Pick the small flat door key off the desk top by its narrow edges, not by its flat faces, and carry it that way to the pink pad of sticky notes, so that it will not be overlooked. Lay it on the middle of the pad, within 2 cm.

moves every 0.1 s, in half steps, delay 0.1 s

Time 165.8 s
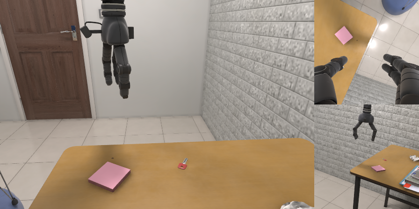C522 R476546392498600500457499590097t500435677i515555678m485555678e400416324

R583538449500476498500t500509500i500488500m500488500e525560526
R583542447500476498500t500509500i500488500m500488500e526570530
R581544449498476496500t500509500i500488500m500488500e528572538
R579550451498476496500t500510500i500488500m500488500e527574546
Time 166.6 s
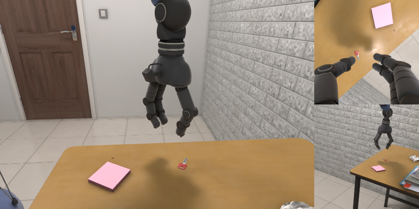C522 R511567371498600501428498569044t500459677i515526678m485526678e409442340

R535556478498476496500t500513500i500495500m500495500
R525554485498476498500t500513500
R517542491498476498500t500503499i500496499m500496499
R506536498498476496500t500508497i500492497m500492497e503564544
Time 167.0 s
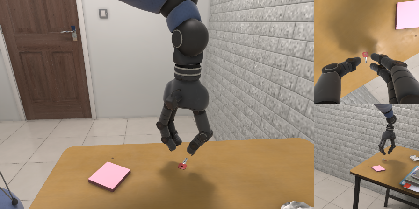C522 R519579366498600501417498555023t500474677i515520678m485520678e412457353

R500524500498480496500t500503499i500498499m500498499e500550528
R496516500500488498500t500509498i500496499m500496499e500538526
R496506502500494500500t500511497i500495498m500495498e500524528
Rt500500501i500504501m500504501e501518524
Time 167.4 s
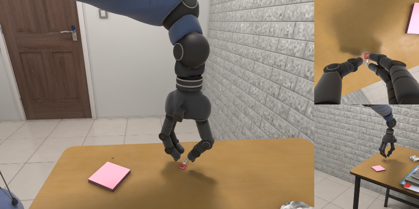C522 R520584366499600501410499544012t500480675i515515677m485515677e413464357

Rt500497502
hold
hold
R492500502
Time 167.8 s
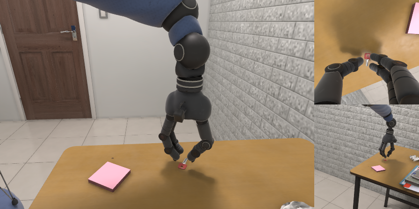C522 R520584366499600500410499544016t500480676i515519678m485519678e413464358

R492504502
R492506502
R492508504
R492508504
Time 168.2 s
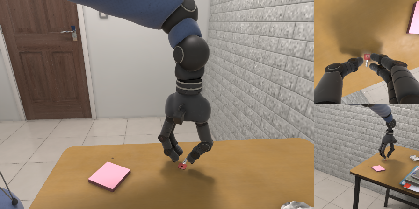C522 R520586366499600500410499544017t500480676i515519678m485519678e413465358

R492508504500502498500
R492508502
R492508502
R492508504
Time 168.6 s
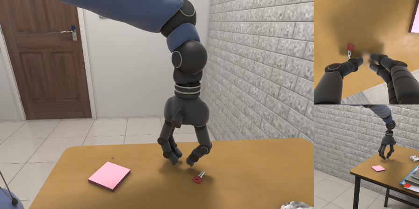C522 R519588367500600501411499545017t500480676i515519678m485519678e412466356

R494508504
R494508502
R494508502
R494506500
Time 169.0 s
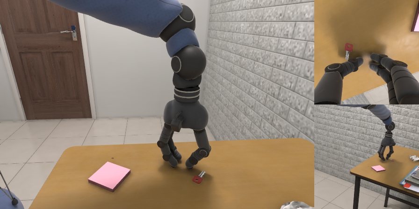C522 R519591367500600501410499545017t500480676i515519678m485519678e412468357

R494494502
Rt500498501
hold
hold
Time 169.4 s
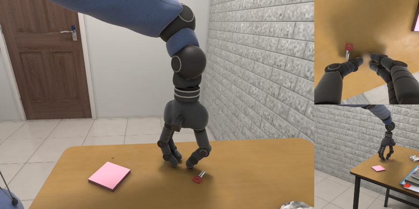C522 R519591367500600501410500545017t500479676i515519678m485519678e412468358

hold
Rt500501500
R494494500t500501500
R494486498
R496478494500502500500
R501472484500504500500t500499500
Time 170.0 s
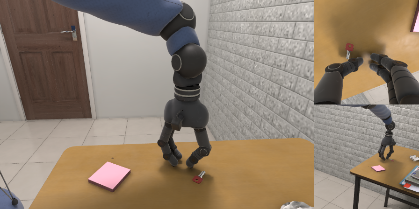C522 R520589367500600501411500545017t500480677i515519678m485519678e412467357

R505474476500508500500
R510480469498514498500
R510490465498520496500
R512496463500522496500
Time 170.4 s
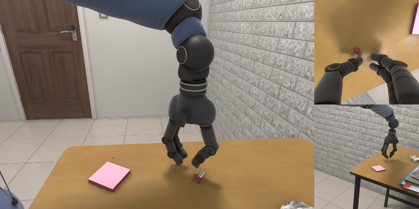C522 R523585361501600500414500552018t500479677i515519678m485519678e413467359

R510500467500520496500
R505502478498512496500
R501500484498508498500
hold
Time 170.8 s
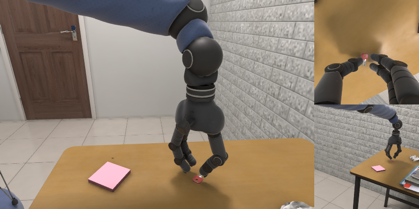C522 R526586354503600500421502562018t500479677i515519678m485519678e412474363

hold
hold
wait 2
R490496501
R490500501
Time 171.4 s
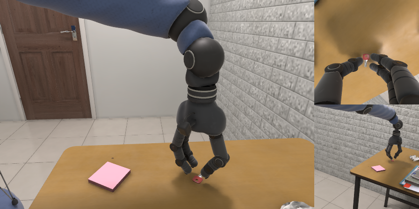C522 R527586354503600500422502562018t500479677i515519678m485519678e412476365

R490504501e496506494
R490506501e499502490
R490504501e496504492
R490506501
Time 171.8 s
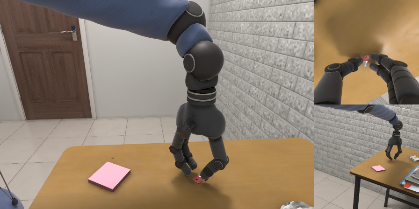C522 R526588354503600500422502562018t500479677i515519678m485519678e412474363

R492506500500500498500
R492508502
R492506502
R492506502
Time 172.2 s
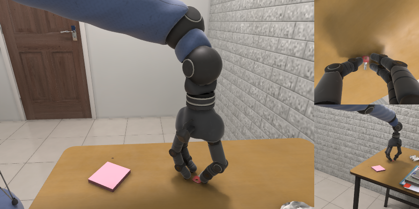C522 R526590354503600500422502562018t500479677i515519678m485519678e412475362

R492506500
R490494501
Ri500500501
hold
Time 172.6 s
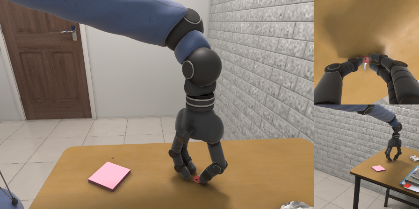C522 R526590354503600500422502562018t500479677i515520678m485519678e412476362

hold
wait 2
Rt500505500i500495500m500496500
R492498500
Rt500505500i500494500m500496500
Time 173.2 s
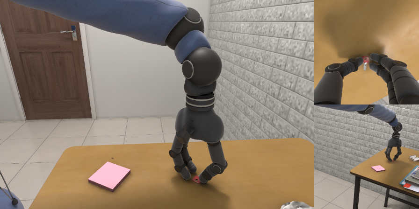C522 R526590354503600500422502562015t500481677i515518678m485518678e412475362

R492498502t500505500i500495500m500496500
Rt500505500i500495500m500496500
Rt500505500i500495500m500496500
Rt500505500i500495500m500496500
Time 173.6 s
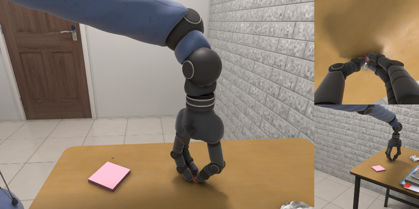C522 R526590354503600500422502562003t500487677i515512678m485513678e412476362

Rt500504500i500495500m500496500
Rt500501500i500499500m500499500
Rt500504498i500499499m500497499
Rt500506496i500498498m500495497
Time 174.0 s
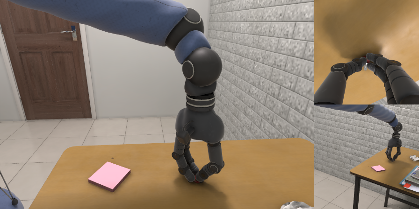C522 R526590354503600500422502562000t500489677i515508678m485512679e412476362

Rt500508496i500496498m500494497
R490496501
R488486501
R486478501
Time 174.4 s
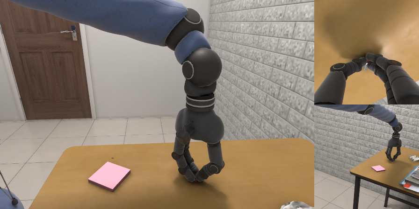C522 R526590354503600500422502562000t500490676i515507677m485513678e412476362

R472468500t500506498i500498499m500494498
R460460500t500505498i500499499m500495498
R446458497502500502500
R430468500t500506497i500498499m500494497e484468403
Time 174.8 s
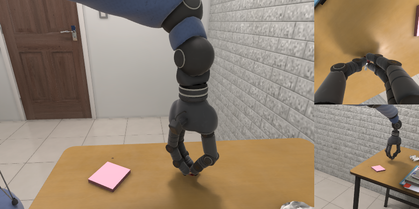C522 R521584354504600500422503562000t500490676i515507677m485513678e411464348

R426472502t500507497i500497499m500493497e476476402
R416476499e470476404
R402482500500500504500
R394490500
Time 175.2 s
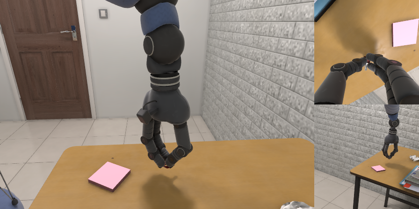C522 R505578354504600500422503562000t500490676i515507677m485514678e405454323

R390500501
R394506500502500504500
R394514500502500506500e464502436
R408524500e471510452
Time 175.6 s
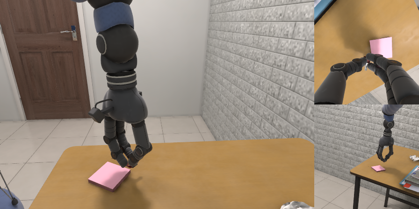C522 R483579353503600500422502562000t500490676i515507677m485514678e395451301

R426530500e478518467
R454528499
R476524501t500505498i500498499m500494498
R490514501t500504498i500499499
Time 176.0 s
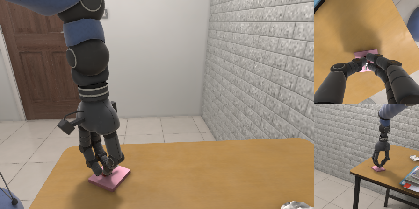C522 R469585353501600500422501562000t500490676i515507677m485514678e390452292

R496504502500500502500
R498498502500500502500
Ri500499500
hold
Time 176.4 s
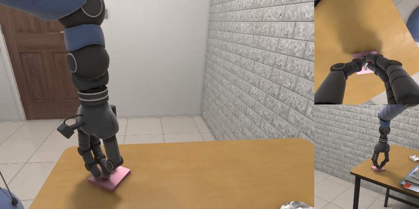C522 R469587353500600500422500562000t500490676i515507676m485513678e390454293

hold
R498496502
R496494504
hold
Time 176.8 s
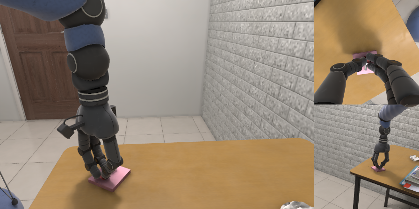C522 R469587353500600500422500562000t500490676i515507677m485513678e390454293

hold
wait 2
R500500502
R498504502
R498506502
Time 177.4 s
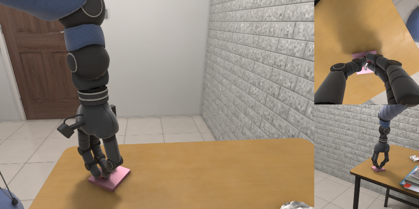C522 R469587353500600500422500562000t500490676i515507677m485513678e390454293

R498506502
R498506502
R498496502t500505498i500498499
Rt500506498m500494498
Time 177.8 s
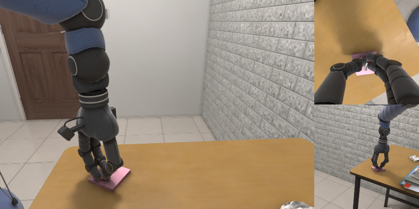C522 R468588353500600500422500562000t500490676i515507677m485513678e390455293

hold
hold
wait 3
R498494500t500498499i500505501m500500499
Rt500486500i500513501m500513500
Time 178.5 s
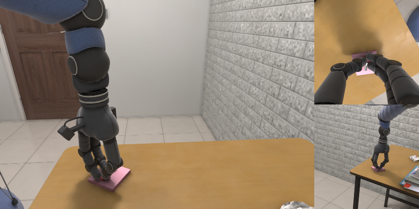C522 R468588353500600500422500562000t500490676i515507677m485513678e390454293

R498492502t500472500i500529501m500516499
R498486502m500524500
R498478502t500482500i500520500
R496464502
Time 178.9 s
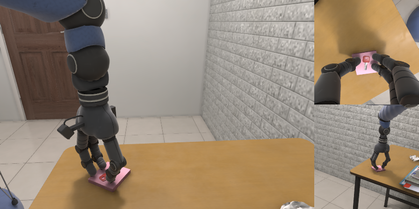C522 R468587353500600500422500562038t500468677i515529678m485528678e390454293

R490448503
R482432505
R476422505
R470424504e483462481
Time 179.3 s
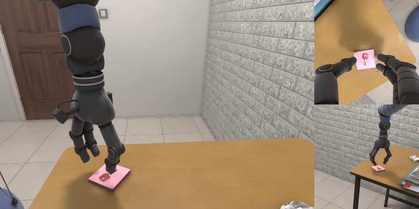C522 R467577353501600500422500562055t500460677i515538678m485539678e388449290

R470432504
R472448504
R478464505
R488480503
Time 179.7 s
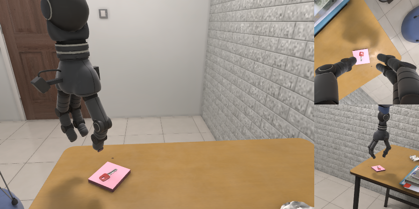C522 R461563354501600500422500562056t500460677i515538678m485539678e384442285

hold
hold
hold
hold
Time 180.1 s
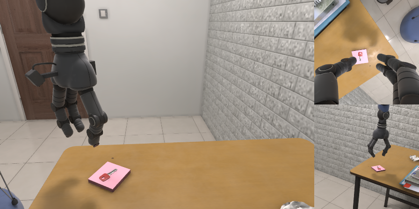C522 R460561354500600500422500562056t500460677i515538678m485539678e383441284

hold
hold
hold
hold
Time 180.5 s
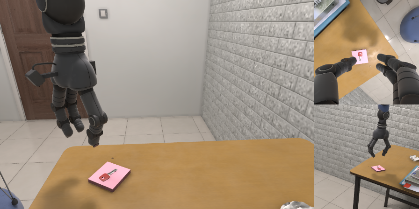C522 R459561354500600500422500562056t500460677i515538678m485539678e383441284

hold
hold
hold
hold
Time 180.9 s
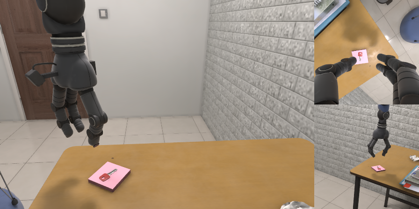C522 R459561354500600500422500562056t500460677i515538678m485539678e383441284

done
